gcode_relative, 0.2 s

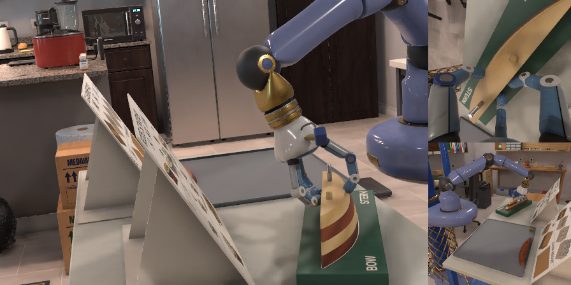R 447 388 82, -38 16 -91, 87 -27 -41, 37, tips 0 -36 139, 16 15 130, -17 14 130. Base. Camera 779 1428 441, -14 -97 -22, -98 16 -9

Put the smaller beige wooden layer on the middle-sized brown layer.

G91 G1 X0.0 Y0.0 Z0.0 A0.0 B0.0 C0.0 S21.8
M100 (thumb) 0.0 -2.2 1.6
M100 (index) 0.8 2.4 2.2
M100 (middle) -0.7 1.7 2.4
